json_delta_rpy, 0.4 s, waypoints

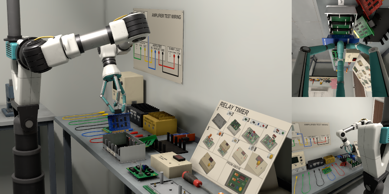R 378 -151 193, -3 -50 -87, 86 -45 23, 40, tips 0 -24 201, 20 13 200, 27 -15 165. Base. Camera -433 -2036 676, 44 87 -21, 89 -45 0

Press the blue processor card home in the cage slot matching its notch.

{"arm": {"position": {"x": -1.6, "y": -10.5, "z": -4.1}, "rotation": {"roll": 11.7, "pitch": -0.7, "yaw": 0.0}, "grip": 0.14, "thumb": {"thumb_x": 0.0, "thumb_y": 2.7, "thumb_z": -0.5}, "index": {"index_x": -3.1, "index_y": -3.5, "index_z": -1.0}, "middle": {"middle_x": -0.1, "middle_y": 0.1, "middle_z": 0.0}}, "base": {"forward": 0.0, "left": -0.2, "turn_left": 0.0}}
